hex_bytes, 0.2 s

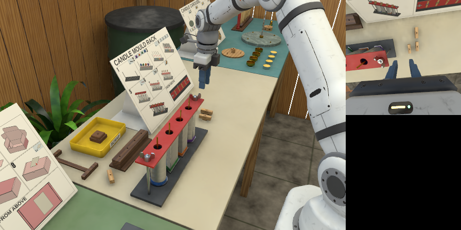R 116 509 984, 0 100 -1, 45 1 89, 32. Base. Camera 686, 0 55 84, 100 -1 0

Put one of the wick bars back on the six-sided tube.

7F68E1A078047F07AEBD5800800800
